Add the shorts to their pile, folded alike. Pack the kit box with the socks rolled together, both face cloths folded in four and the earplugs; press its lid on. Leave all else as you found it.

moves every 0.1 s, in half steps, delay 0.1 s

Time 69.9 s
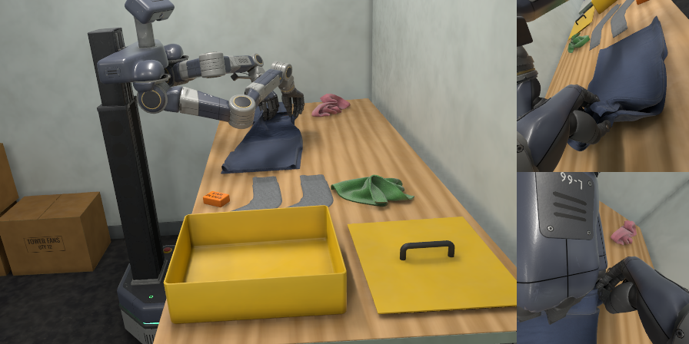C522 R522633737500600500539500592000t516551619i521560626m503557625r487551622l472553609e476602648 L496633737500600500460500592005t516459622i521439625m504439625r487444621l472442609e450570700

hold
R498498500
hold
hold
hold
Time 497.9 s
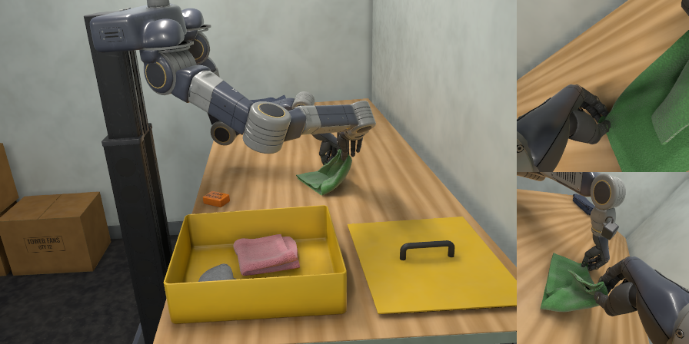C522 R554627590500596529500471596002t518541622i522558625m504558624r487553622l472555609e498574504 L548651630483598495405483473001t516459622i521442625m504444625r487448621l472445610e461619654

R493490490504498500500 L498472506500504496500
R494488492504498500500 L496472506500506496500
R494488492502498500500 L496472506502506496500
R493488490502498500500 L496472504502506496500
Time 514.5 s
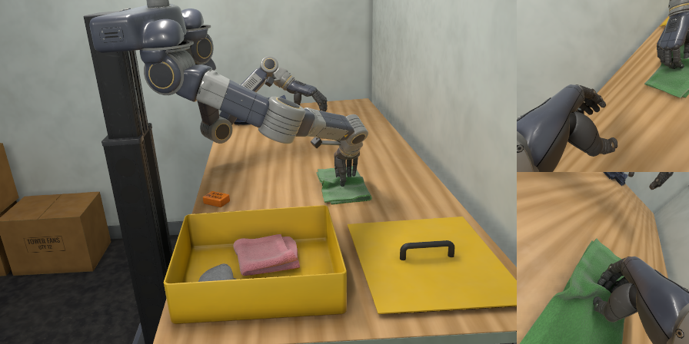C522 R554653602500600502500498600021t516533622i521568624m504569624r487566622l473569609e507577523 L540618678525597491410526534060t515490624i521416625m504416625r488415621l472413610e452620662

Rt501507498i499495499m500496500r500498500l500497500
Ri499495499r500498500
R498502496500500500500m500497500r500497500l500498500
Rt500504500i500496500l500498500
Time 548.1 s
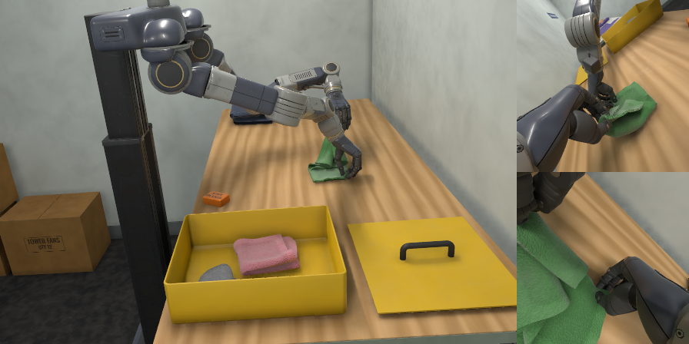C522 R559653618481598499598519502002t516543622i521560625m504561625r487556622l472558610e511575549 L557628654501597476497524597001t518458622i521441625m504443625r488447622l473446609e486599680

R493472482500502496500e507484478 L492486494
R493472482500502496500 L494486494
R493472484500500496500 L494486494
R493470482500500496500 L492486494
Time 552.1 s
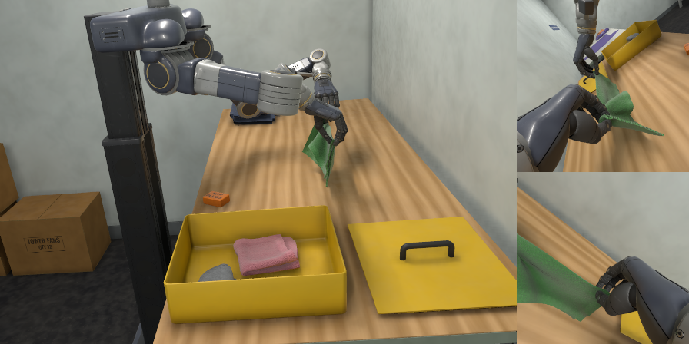C522 R545613586510599500599490499002t516544621i521560625m504561625r487556622l472558610e506557508 L545613642500596472500528596002t518458622i521441625m504441625r488448622l473446609e480603682

R514498499500484502500 L478498497
R518498497500482502500 L474498496502500500500
R518498499500482500500 L474498496e484504507
R518498501500480500500 L474498494502502500500e483502513
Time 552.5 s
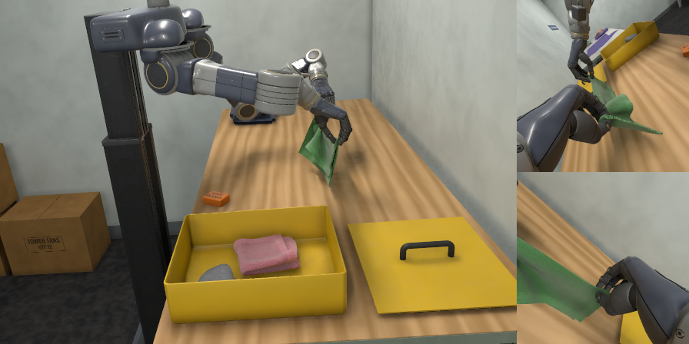C522 R548613586509600501599491510002t517544622i521560625m504561625r487556622l472558610e505556506 L541613641500596473500527596002t518458622i521441625m504442625r488448622l473446609e478605681

R518500501500478500500 L474500494502500500500e485504511
R518498503500478500500 L474500494502500500500e484506507
R518498503500478500500 L473498492502500500500e484504505
R520498503500478500500 L473498490502500500500e484504507
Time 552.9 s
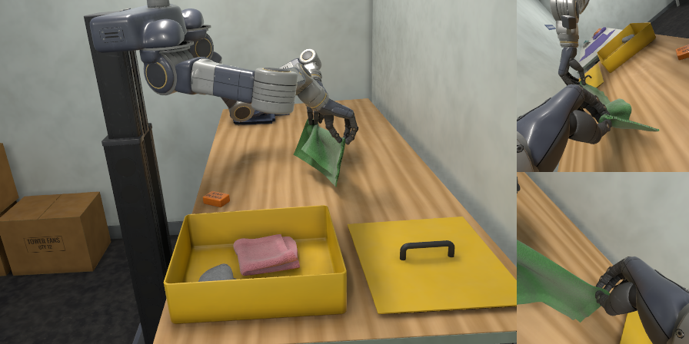C522 R552613587508600502596491526002t517544622i521560625m504561625r487556622l472558610e503554503 L536613640500597475501525597002t518458622i521441625m504442625r488448622l473446609e474606683

R520500505500478500500 L471498490502500500500e484506505
R519498509500476502500 L471498488502500500500e486506501
R519498509500476502500 L471498486504500500500e484504505
R519498511500476500500 L471500484e485500511
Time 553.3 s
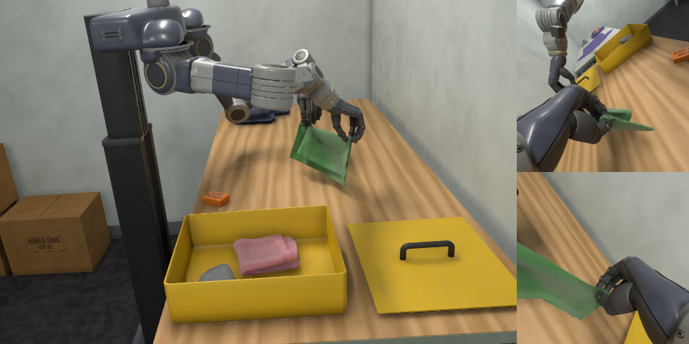C522 R557613589507600503590493543002t517544622i521560625m504561625r487556622l472558610e503552502 L530613637500597477501523597001t518458622i521441625m504442625r488448622l473446609e470608684

R519498513500476500500 L473500484502500500500
R517498515500474500500e509488512 L473498482
R517498517500474502500 L475498479502500500500
R515498517500476500500 L475500477504500502500i499512496
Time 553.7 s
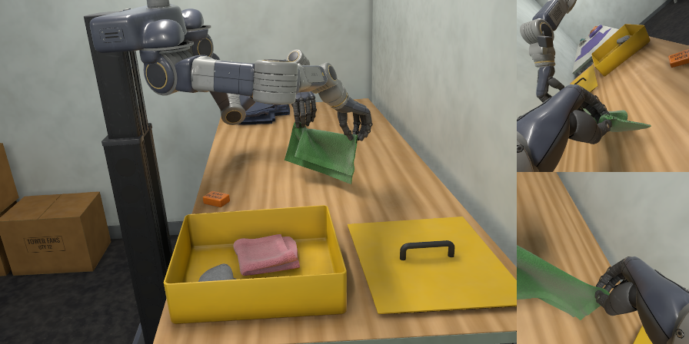C522 R561613592505600503580494559001t518544622i521560625m504560625r487556622l472558610e504550504 L524613634500598478500522598001t518458622i521441625m504443625r488448622l473446609e466609685

R515498517500476500500 L477500477
R513498519500474500500 L477498477502502500500
R513498521500474500500 L477498475502502500500i500512496l500501500
R511500519500476500500 L479498475502500500500m501505498
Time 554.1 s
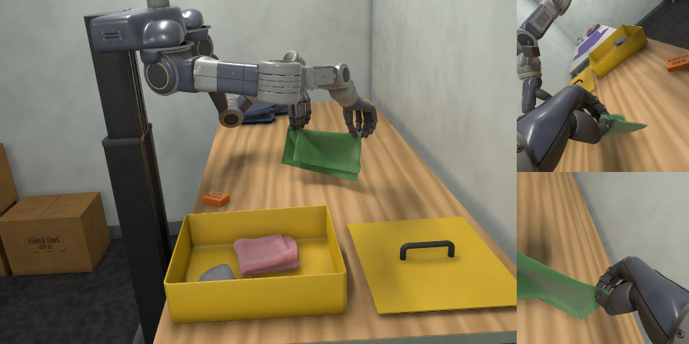C522 R565613596504600504568494573001t518544622i521560625m504560625r487556622l472558610e506551507 L520613629500598480501520598001t518459622i520442625m504443625r488448622l473446609e464611682

R509500520500476500500 L481498475502500500500
R505498522498476500500e511512525 L484498473502500500500t499486494
R501498522498476500500e512514527 L487500475502500500500m500505498
R503498522500476500500e509514525 L487500475502500500500
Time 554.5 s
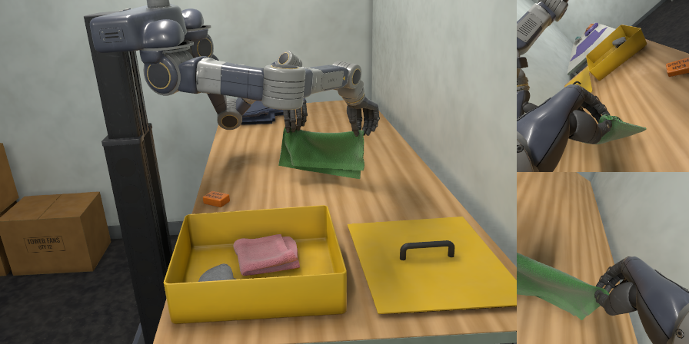C522 R567613601503600504553495584001t518544622i521560625m504560624r487556622l472558610e508554512 L516613623499598482501518598001t518459623i521442625m504443625r488448622l473447609e463612680

R501500520500478500500e509514525 L487498475502500500500
R501498520500478500500 L489498475504500498500r500501500
R501500520498480500500 L491500475
R499498520498480500500 L491500475502500500500
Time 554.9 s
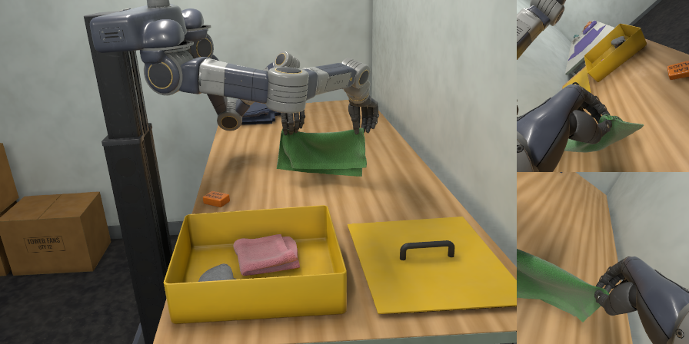C522 R568613606501600504538496592001t519544622i521560625m504560624r487556622l472558610e511557517 L514613618500599484501516599001t518459623i521442625m504444625r488448622l473447609e464613679

R499498520500480500500 L491498477
R501498518500482500500 L493498478502500500500
R499500516498484500500 L495500480
R499498510 L497498486
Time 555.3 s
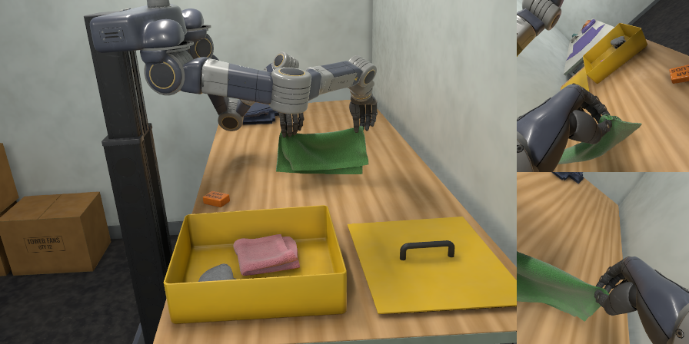C522 R569613610501600504525496597001t519544622i521560625m504559624r487556622l472558610e512559524 L513613613500599486501514599001t518459623i521442625m504444625r488449622l473447609e465613677

R498498504 Li499512496
hold
hold
R498498498500498500500 Lt499485494m501505498
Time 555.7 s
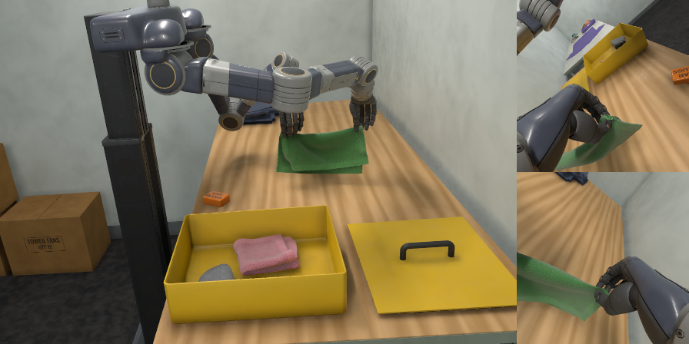C522 R569613611500600503522497597001t519544622i521560625m504559624r487556622l472558610e513560526 L513613612500599486501514599001t518459623i521442626m504444625r488449622l473447609e466613677

L498500500
L498500502
Ll500501500
L498500500
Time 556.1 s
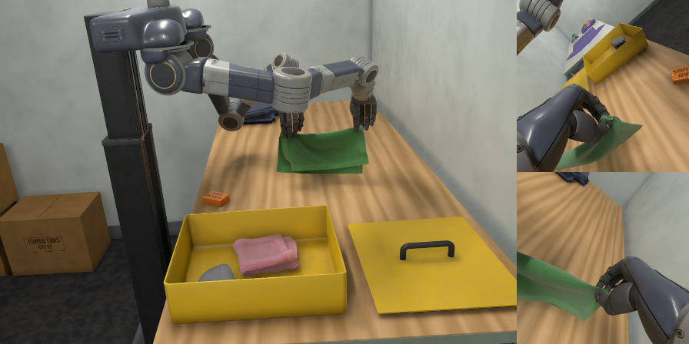C522 R569613611500600503522497598001t519544622i521560625m504559624r487556622l472558610e513560527 L513613612500599486501514599001t518459623i521442626m504444625r488449622l473447609e466613677

hold
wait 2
B496502500
B489507500
B479513500
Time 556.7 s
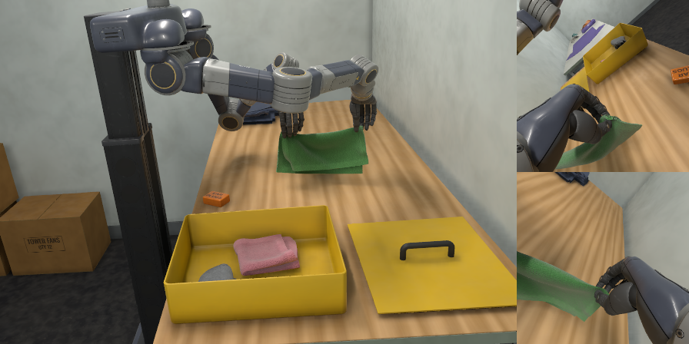C522 R568613611500600503522497598001t519544622i521560625m504559624r487556622l472558610e513560527 L513613612500599486501514599001t518459623i521442626m504444625r488449622l473448609e465613677

B470519500
R490494507500500498500 B461524500
B455527500
B450530500
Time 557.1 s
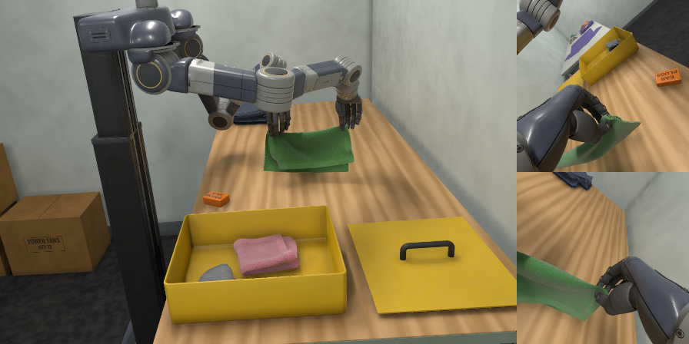C522 R556613619500600503522497598001t519544622i521560625m504559624r487556622l472558610e500559534 L500613619500599486501514599001t518459623i521442626m504444625r488449622l473448609e453613685

R498500500 B447533500
B445534499
B444534499
B446533500
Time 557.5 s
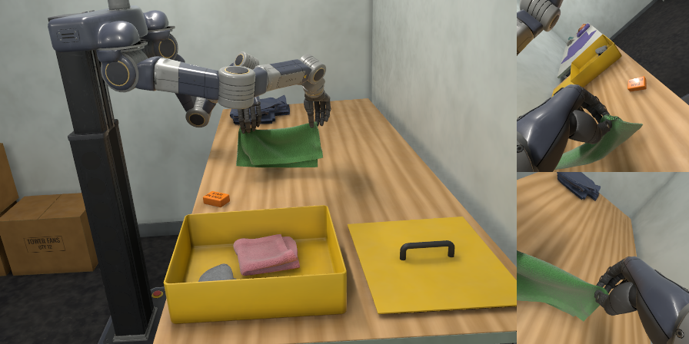C522 R533613633501600503522497598001t519544622i521560625m504559624r487556622l472558610e477560548 L477613634500599486501514599001t518459623i521442626m504444625r488449622l473448609e430613699

B449531500
B454528500
B460524500
B467520500
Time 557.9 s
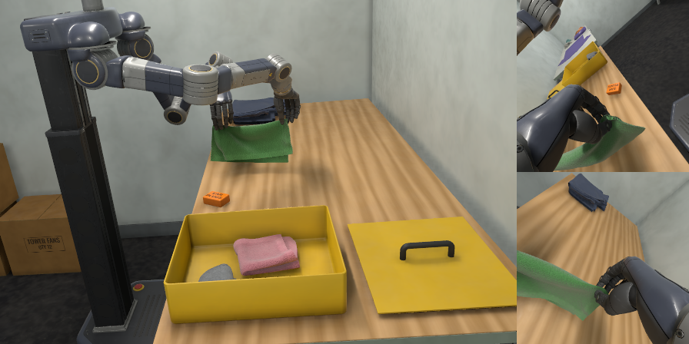C522 R510613647501600503522497598001t519544622i521560625m504559624r487556622l472558610e454560563 L454613648500599486501514599001t518459623i521442626m504444625r488449622l473448609e407613713

B475515500
B485509500
B494504500
hold
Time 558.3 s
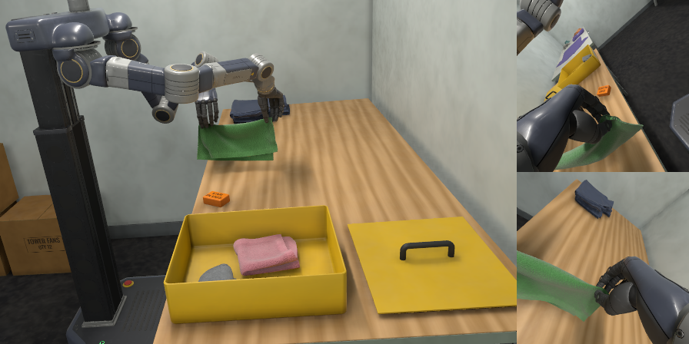C522 R498613655501600503522497598001t519544622i521560625m504559624r487556622l472558610e443560570 L443613656500599485501515599001t518459623i521442626m504444625r488449622l473448609e396613720

hold
hold
hold
hold
